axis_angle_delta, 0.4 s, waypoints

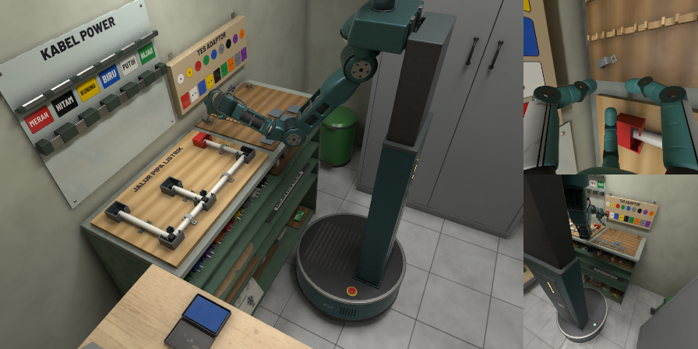R 629 109 951, 51 -28 -82, -64 51 -57, 44, tips 0 -30 152, 27 15 152, -26 15 152. Base. Camera -241 1107 1823, 40 -61 -68, -86 -50 -6

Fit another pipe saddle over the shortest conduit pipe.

position: 5.5 -5.2 -1.5; rotation: -0.12 0.16 -0.98 22.1; gripper: 4.4; thumb: 0.0 0.0 0.0; index: -0.1 0.0 0.0; middle: -0.1 0.0 0.0
base: 0.0 0.0 0.0
